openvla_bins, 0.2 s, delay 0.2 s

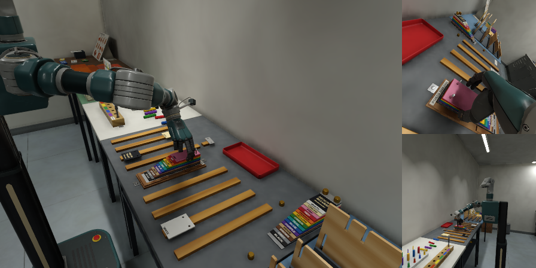R -63 74 975, 0 89 46, 52 39 -76, 62, tips 15 8 125, 24 84 126, 6 84 125, -10 40 64, -21 39 58. Base. Camera 598, 0 -88 -47

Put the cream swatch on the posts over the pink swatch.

128 122 125 128 128 128 165 128 128 128 128 128 128 128 128 128 128 128 128 128 128 128 128 128 128
